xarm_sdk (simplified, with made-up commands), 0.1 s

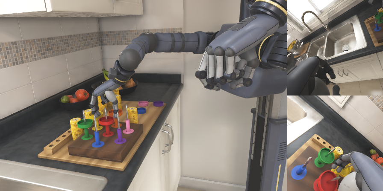R 635 10 129, 0 0 -100, 84 -54 0, 57, tips 16 9 125, 24 81 125, 6 80 126, -10 43 56, -22 42 51. L 441 441 307, 0 0 -100, -99 17 0, 6, tips 17 -32 106, 18 -63 108, 7 -43 74, -10 -40 66, -22 -39 60. Base. Camera 684 791 437, -23 -92 -31, -96 26 -6
right.set_servo_cartesian([634.9, 10.4, 129.1, -180.0, -0.1, 57.0])
right.set_gripper_position(501)
right.move_thumb(15.6, 9.2, 124.8)
right.move_index(24.3, 81.1, 125.4)
right.move_middle(6.4, 80.4, 125.5)
right.move_ring(-10.1, 42.7, 55.5)
right.move_little(-22.1, 42.0, 50.9)
left.set_servo_cartesian([440.7, 440.5, 307.0, -180.0, 0.1, -99.7])
left.set_gripper_position(57)
left.move_thumb(17.3, -31.7, 106.5)
left.move_index(18.1, -62.9, 107.7)
left.move_middle(6.5, -43.3, 73.7)
left.move_ring(-9.8, -40.3, 66.1)
left.move_little(-21.6, -39.1, 59.8)
base.move(0.0, 0.0, 0.0)

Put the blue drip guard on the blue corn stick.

right.set_servo_cartesian([625.8, -0.8, 166.0, -180.0, 0.0, 57.0])
right.set_gripper_position(550)
right.move_thumb(15.6, 8.2, 124.8)
right.move_index(24.2, 84.8, 125.4)
right.move_middle(6.4, 85.2, 125.5)
right.move_ring(-10.1, 41.7, 59.5)
right.move_little(-21.1, 39.0, 54.9)
left.set_servo_cartesian([440.0, 440.7, 307.4, -180.0, 0.1, -99.7])
left.set_gripper_position(56)
left.move_thumb(17.3, -31.7, 106.4)
left.move_index(18.3, -62.4, 108.1)
left.move_middle(6.5, -43.6, 73.3)
left.move_ring(-9.8, -40.3, 65.7)
left.move_little(-21.8, -39.6, 59.1)
base.move(0.1, 0.0, 0.0)
